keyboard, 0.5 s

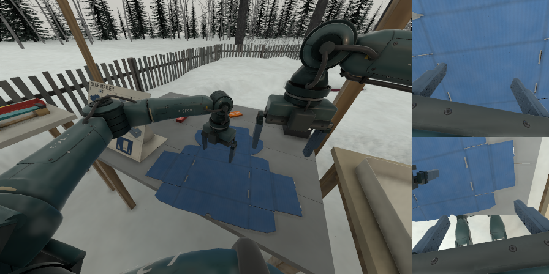R 184 225 255, 0 100 0, 97 0 -25, 110. L 45 378 394, 0 100 1, 80 0 -60, 110. Base. Head 14 37. Camera 462, 0 61 79, 100 0 0

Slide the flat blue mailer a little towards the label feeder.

R> d21 f19 w16 x40 L> a2 f33 s3 x10
